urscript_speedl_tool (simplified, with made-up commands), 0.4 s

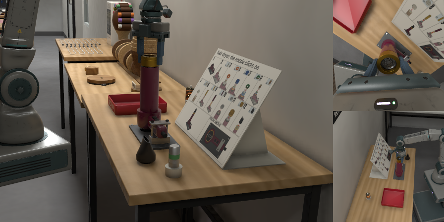R -45 232 1404, 0 100 0, 87 0 -50, 59. Base. Camera 471, 1 27 96, 100 -3 0

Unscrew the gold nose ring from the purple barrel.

speedl(in_tool([-0.002, -0.001, 0.000, -0.02, 0.00, -2.07]), a=5)
rq_move(136)
set_base([0.000, 0.000, 0.000])
